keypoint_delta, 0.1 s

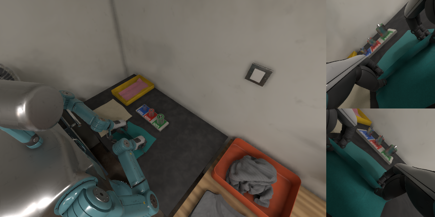R -136 888 434, 2 100 2, 66 -3 75, 0, tips 15 39 123, 21 53 124, 4 55 124. L -261 889 548, 3 100 3, -67 4 -74, 1, tips 16 -41 123, 21 -56 125, 4 -57 124. Base. Camera 903, 1 76 65, 100 -1 0

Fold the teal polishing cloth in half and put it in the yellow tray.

R501501500503499504497500497t501507497i500497499m500500500 L500502500502500502496500495t501495498i500505499m500502499 B500500500
